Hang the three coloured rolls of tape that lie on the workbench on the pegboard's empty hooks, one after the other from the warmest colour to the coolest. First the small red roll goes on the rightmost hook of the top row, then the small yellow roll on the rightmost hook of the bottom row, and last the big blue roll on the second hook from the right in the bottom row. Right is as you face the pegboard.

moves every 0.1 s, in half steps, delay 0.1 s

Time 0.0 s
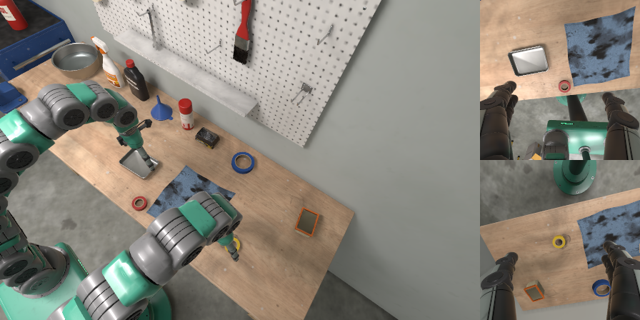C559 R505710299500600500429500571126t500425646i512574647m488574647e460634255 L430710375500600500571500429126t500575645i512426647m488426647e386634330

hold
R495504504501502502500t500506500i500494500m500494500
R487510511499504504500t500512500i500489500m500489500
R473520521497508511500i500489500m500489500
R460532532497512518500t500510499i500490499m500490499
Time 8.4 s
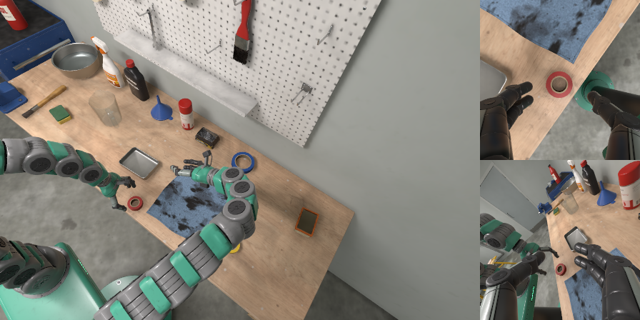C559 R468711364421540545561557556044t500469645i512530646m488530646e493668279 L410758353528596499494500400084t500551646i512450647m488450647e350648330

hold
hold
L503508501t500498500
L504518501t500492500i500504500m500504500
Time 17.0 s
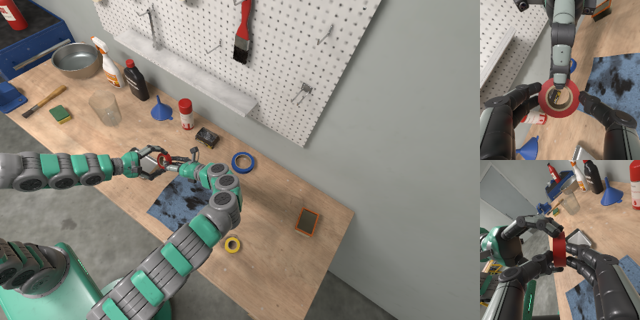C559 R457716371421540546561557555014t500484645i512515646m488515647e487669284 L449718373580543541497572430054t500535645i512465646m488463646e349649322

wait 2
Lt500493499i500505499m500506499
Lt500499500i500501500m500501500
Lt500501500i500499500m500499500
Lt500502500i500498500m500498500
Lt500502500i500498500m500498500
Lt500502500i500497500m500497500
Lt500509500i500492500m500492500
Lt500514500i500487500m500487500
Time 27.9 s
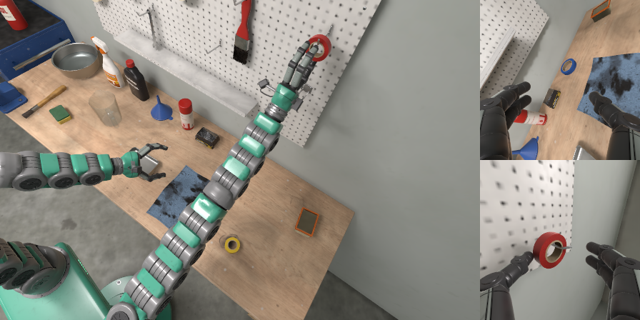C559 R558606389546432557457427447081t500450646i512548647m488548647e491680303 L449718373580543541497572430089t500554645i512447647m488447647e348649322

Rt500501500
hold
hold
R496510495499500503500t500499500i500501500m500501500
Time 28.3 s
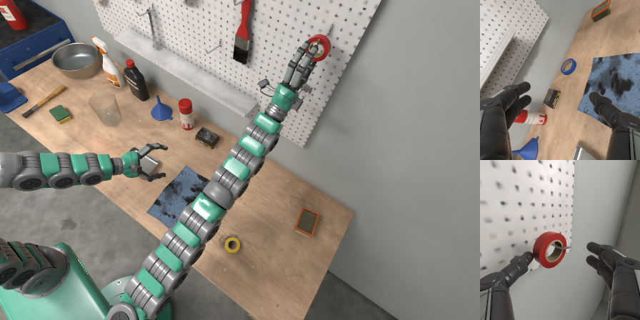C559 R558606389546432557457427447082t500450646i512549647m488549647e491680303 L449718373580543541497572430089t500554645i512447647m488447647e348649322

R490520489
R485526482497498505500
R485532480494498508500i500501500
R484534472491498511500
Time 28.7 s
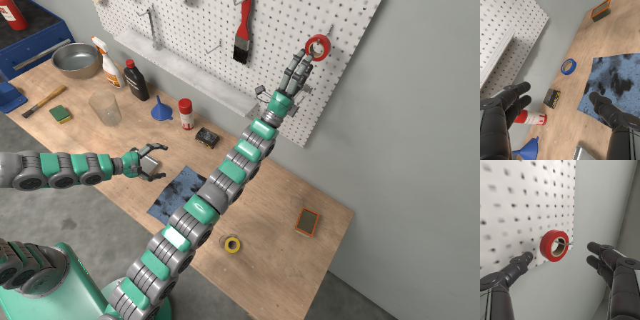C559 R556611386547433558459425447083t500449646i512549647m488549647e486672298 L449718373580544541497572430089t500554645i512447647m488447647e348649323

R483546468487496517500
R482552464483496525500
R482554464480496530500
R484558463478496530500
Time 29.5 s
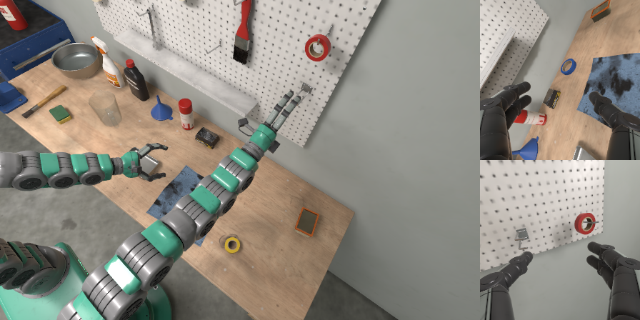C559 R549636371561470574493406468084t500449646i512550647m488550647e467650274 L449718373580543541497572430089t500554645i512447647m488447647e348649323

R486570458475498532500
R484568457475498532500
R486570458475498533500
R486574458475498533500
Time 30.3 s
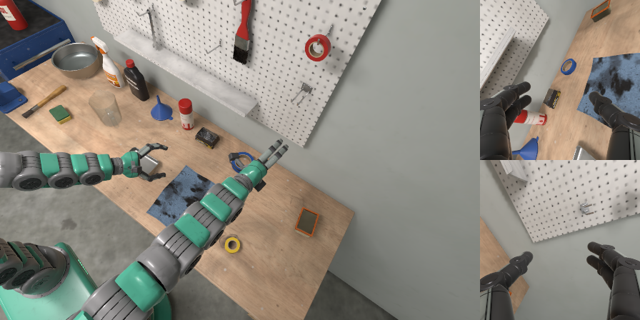C559 R542668352560524576537407500084t500449646i512550647m488550647e462640251 L449718373580543541497572430089t500554645i512447647m488447647e348649323

R482584453475502532500
R482582451475502532500
R481582449475504532500
R481584449475504533500
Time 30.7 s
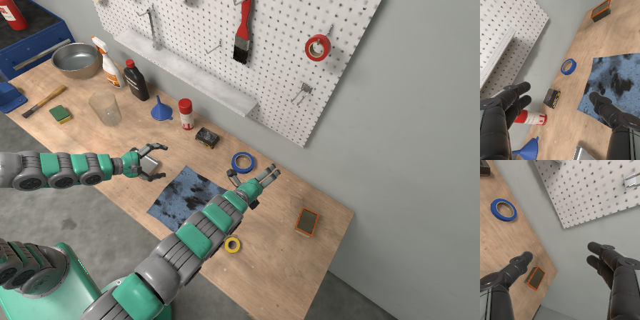C559 R538687341553550569557419515084t500449646i512550647m488550647e462639246 L449718373580543541497572430089t500554645i512447647m488447647e348649323

R481588449477506533500
R480588452477506533500
R480588452477506533500
R479588450477506533500
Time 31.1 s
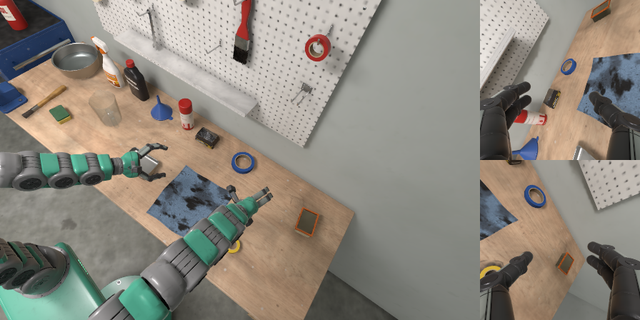C559 R533707330541571557575438524084t500449646i512550647m488550647e464639244 L449718373580543541497572430089t500554645i512447647m488447647e348649323

R479590450479508532500
R480592452479508532500
R479594454479508532500
R480594458482510533500
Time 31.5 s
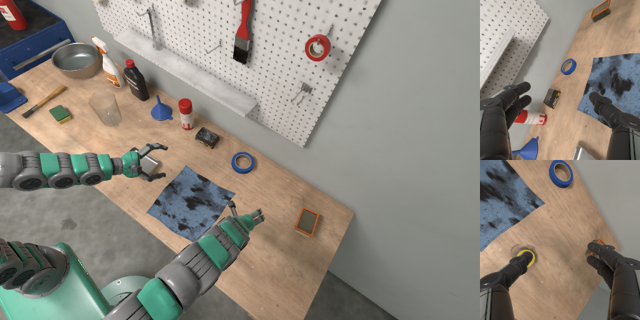C559 R527727319525587543588461527084t500449646i512550647m488550647e470643245 L449718373580543541497572430089t500554645i512447647m488447647e348649323

R479596461482510533500
R480594465481510532500
R482586472484508528500
R486574477487508525500
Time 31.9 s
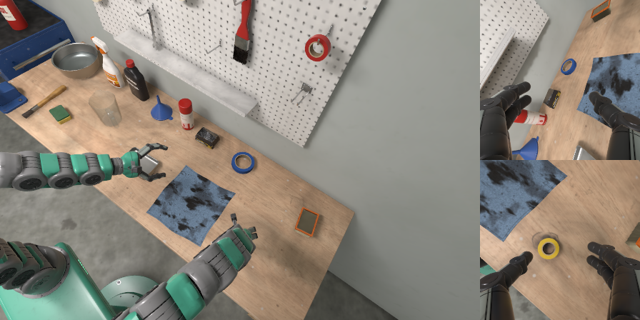C559 R522748310506595530596487524084t500449646i512550647m488550647e479650248 L449718373580543541497572430089t500554645i512447647m488447647e348649322

R491550486491506518500
R496532493496504512500
R497516497
hold
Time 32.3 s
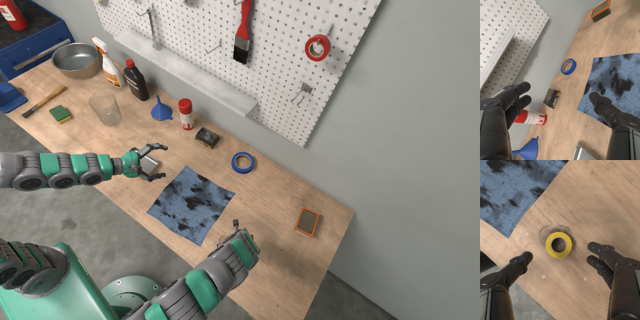C559 R521758308495597526598500520084t500449646i512550647m488550647e486656251 L449718373580543541497572430089t500554645i512447647m488447647e348649322

R500502500
hold
hold
Rt500501500
R498508501i500499500m500499500
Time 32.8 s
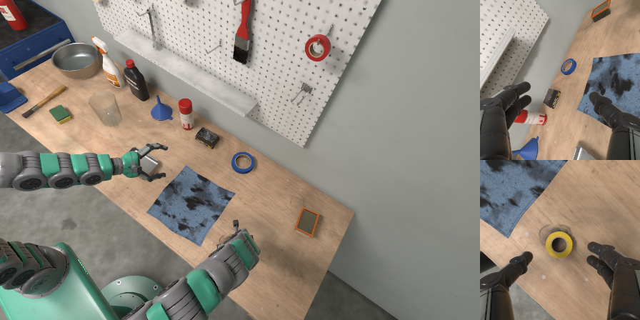C559 R520758308495597526598500520084t500449646i512550647m488550647e487657251 L449718373580543541497572430089t500554645i512447647m488447647e348649322

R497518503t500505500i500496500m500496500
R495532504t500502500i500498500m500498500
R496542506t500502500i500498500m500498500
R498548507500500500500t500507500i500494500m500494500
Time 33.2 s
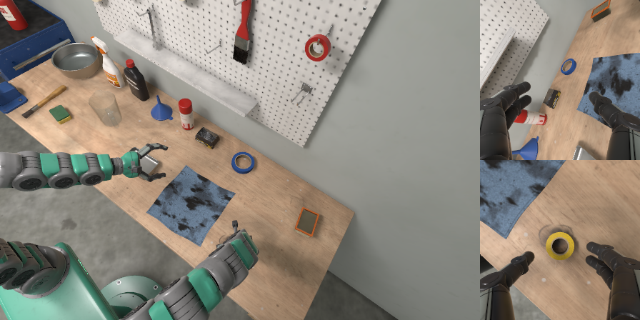C559 R520762308495597525598500520078t500452646i512548647m488547647e488658253 L449718373580543541497572430089t500554645i512447647m488447647e348649322

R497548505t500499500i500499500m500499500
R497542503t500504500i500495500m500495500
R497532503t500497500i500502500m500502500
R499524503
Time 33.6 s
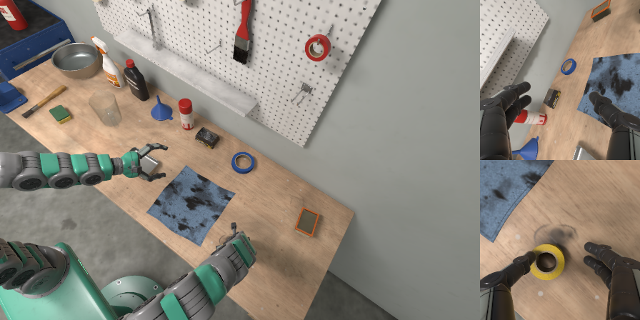C559 R519772309494597525598500520074t500454645i512545647m488545647e490664255 L449718373580543541497572430089t500554645i512447647m488447647e348649322

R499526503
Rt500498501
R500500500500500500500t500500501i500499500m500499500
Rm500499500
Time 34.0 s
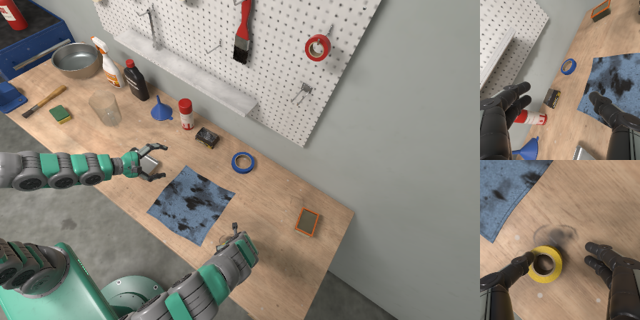C559 R519772310492596525598503520077t500452644i512546647m488546647e492665256 L449718373580543541497572430089t500554645i512447647m488447647e348649322

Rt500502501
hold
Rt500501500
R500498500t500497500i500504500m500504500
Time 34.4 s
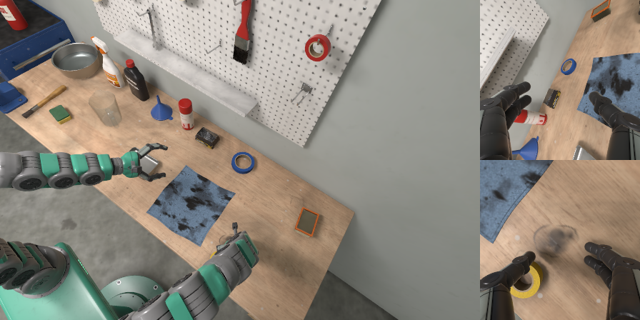C559 R519772310492596525598503520075t500453646i512545647m488545647e492665256 L449718373580543541497572430089t500554645i512447647m488447647e348649322

R499492498
R497486497
R493478492
R487474485
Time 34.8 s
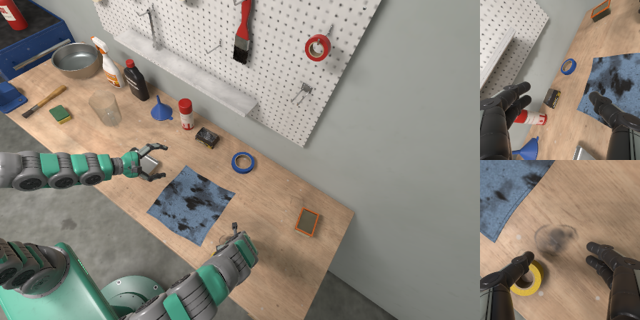C559 R519771309492596525598503520081t500451646i512549647m488549647e491664255 L449718373580543541497572430089t500554645i512447647m488447647e348649322

R477476476499500498500
R467480465
R458490457499500498500
R458498455501500497500
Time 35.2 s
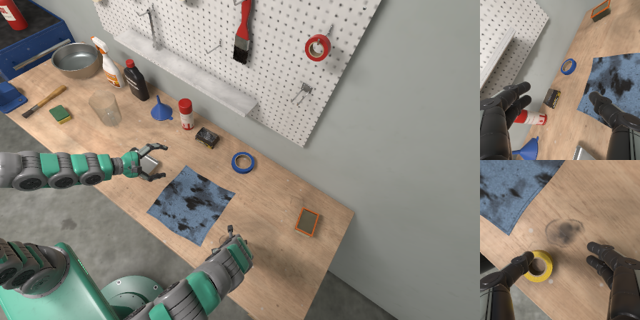C559 R514766304494597525598501520081t500451646i512549647m488549647e486659250 L449718373580543541497572430089t500554645i512447647m488447647e348649323

R461510460
R471518470500500500500
R482528483
R492532496
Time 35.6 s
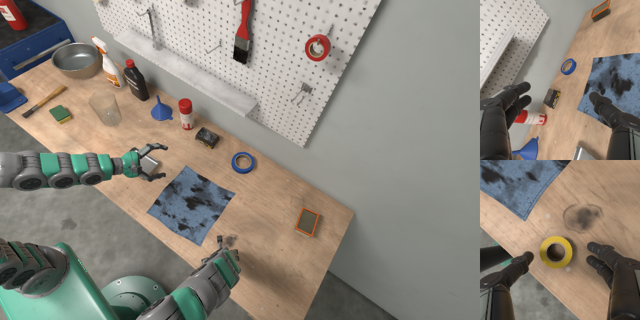C559 R506768296495597526598499520081t500450646i512549647m488549647e480656243 L449718373580543541497572430089t500554645i512447647m488447647e348649323

R498530501
R498526501
R499518503
R501512502499500498500
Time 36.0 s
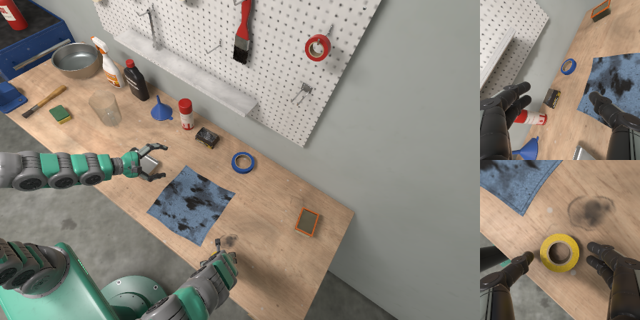C559 R505774295495597526598500520081t500450646i512549647m488549647e482660244 L449718373580543541497572430089t500554645i512447647m488447647e348649322

hold
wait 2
Rt500506500i500495500m500495500
hold
Rm500495500
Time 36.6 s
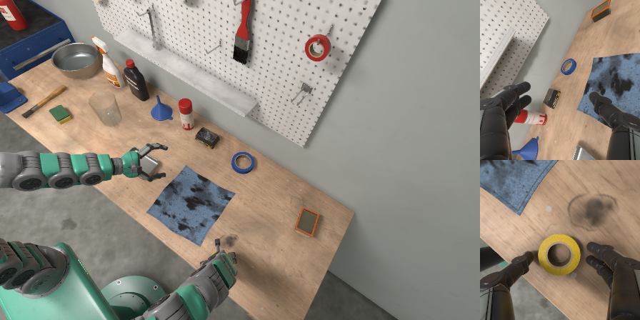C559 R505775295496597525598499520077t500453646i512547647m488547647e482660245 L449718373580543541497572430089t500554645i512447647m488447647e348649322

Ri500495500m500495500
Ri500495500m500495500
Ri500495500m500495500
Rt500504500i500495500m500495500
Ri500495500m500495500
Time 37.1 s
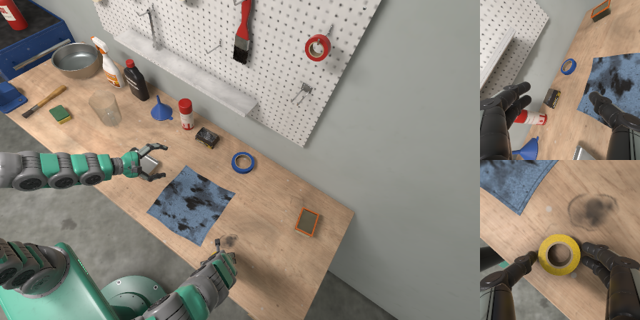C559 R505775295496597525598499520067t500456646i512540647m488541647e482660245 L449718373580543541497572430089t500554645i512447647m488447647e348649322

Rt500504500i500495500m500495500
Rt500505500i500495500m500495500
Rt500505500i500495500m500495500
Rt500505500i500495500m500495500
Rt500499500i500500499m500495500
Rt500501500i500499500m500499500
Rt500507498i500495499m500497499
Rt500513498i500491499m500493499
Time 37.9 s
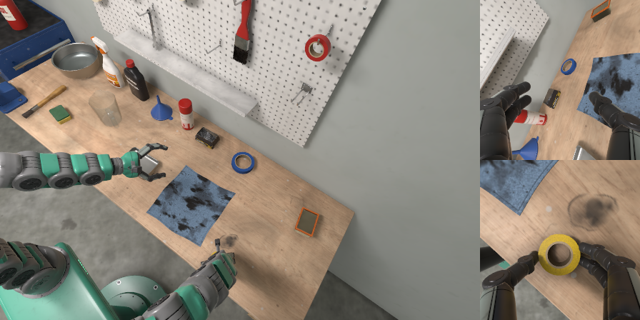C559 R505775295496597525598499520056t500461646i512535647m488534647e482660245 L449718373580543541497572430089t500554645i512447647m488447647e348649322

Rt500516497i500489498m500490498
Rt500514497i500488498
R500496500t500514497m500489498
R499490498i500487498
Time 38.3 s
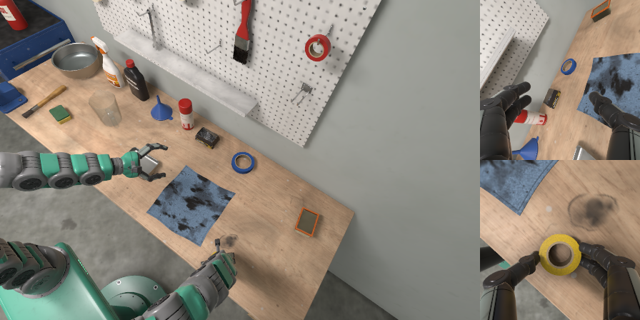C559 R505775295496597525598499520053t500464645i512535647m488534646e482660245 L449718373580543541497572430089t500554645i512447647m488447647e348649322

R500476500
R503458501502500499500
R506440504504502499500
R509422510506504498500
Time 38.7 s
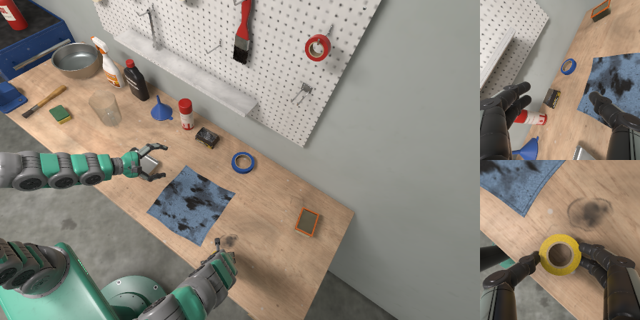C559 R505770295496597526598498520053t500464645i512535647m488533646e480657243 L449718373580543541497572430089t500554645i512447647m488447647e348649322

R515410520508506497500
R521404531509506495500
R520408535511508494500
R525406542513508494500
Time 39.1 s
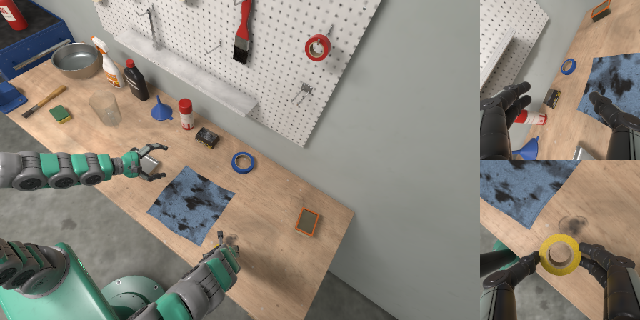C559 R508752299500595531599495516053t500464645i512535647m488533646e474649239 L449718373580543541497572430089t500554645i512447647m488447647e348649322

R526406546513508496500
R524408547515510495500
R527408550516510492500
R525410551516510492500
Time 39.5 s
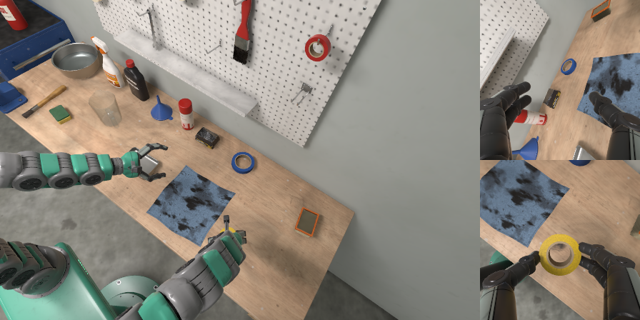C559 R514731309506592540599490509053t500464645i512535647m488533646e470642239 L449718373580543541497572430089t500554645i512447647m488447647e349649322

R527410550518510492500
R527412550519510494500
R525412551521512493500
R526410553523512492500
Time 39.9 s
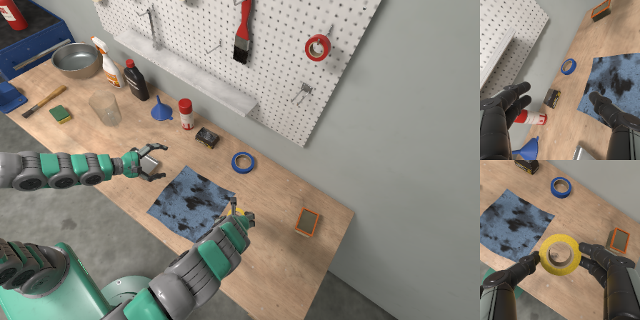C559 R519712320513586550599484500053t500464645i512535647m488533646e467637241 L449718373580543541497572430089t500554645i512447647m488447647e349649322

R526412553523512492500
R528414552523512492500
R528414554523512494500
R528416554525514494500
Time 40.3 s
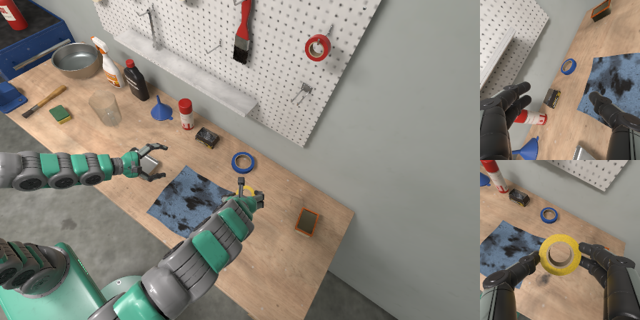C559 R525692331522576561597480489053t500464645i512535647m488533646e466634243 L449718373580543541497572430089t500554645i512447647m488447647e349649322

R526414554527514491500
R526416554527514491500
R529414556529514492500
R530412558529514492500
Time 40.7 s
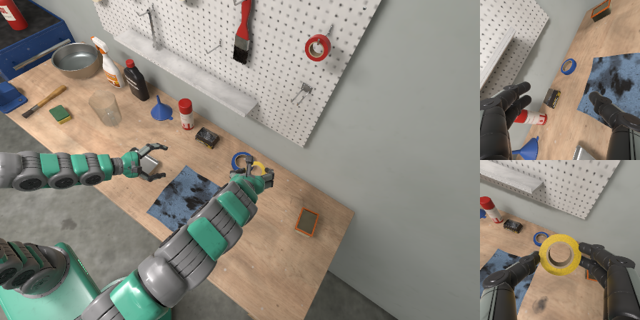C559 R531673343532564570595479476053t500464645i512535647m488533646e465633248 L449718373580543541497572430089t500554645i512447647m488447647e349649322

R530418558529514492500
R530420560532516494500
R533420561532516494500
R534424565532516494500
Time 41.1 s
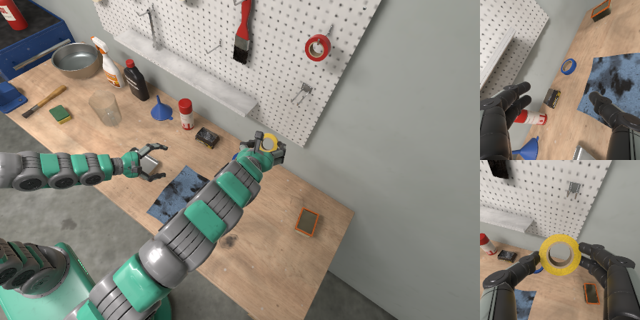C559 R537654356542547578591482462053t500464645i512535647m488533646e466634256 L449718373580543541497572430089t500554645i512447647m488447647e349649322

R534432565532514494500
R531448561530514494500
R526456546523512494500
R518478536516508497500
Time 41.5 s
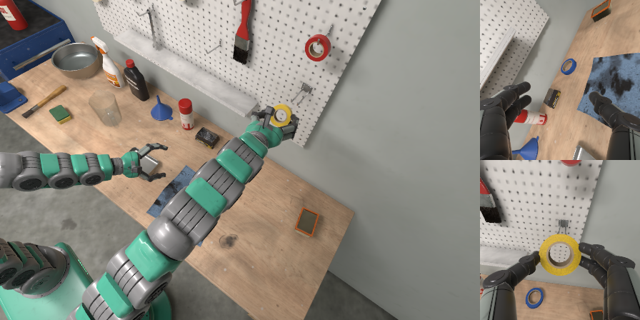C559 R544639369551529581586489450053t500464645i512535647m488533646e469638267 L449718373580543541497572430089t500554645i512447647m488447647e349649322

R513488521511504496500
hold
hold
hold
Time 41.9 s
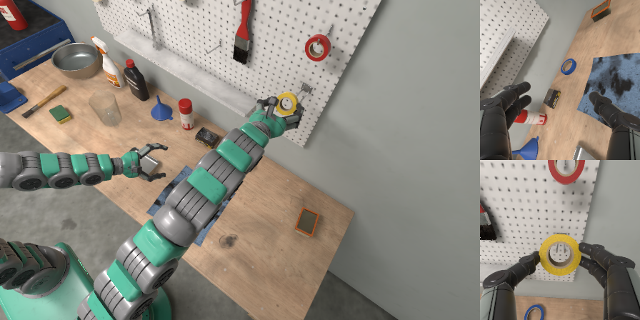C559 R547635374554522581584491446053t500464645i512535647m488533646e470641272 L449718373580543541497572430089t500554645i512447647m488447647e348649322

R504506507
R511514513500502500500
R518524523
R523532530500502500500
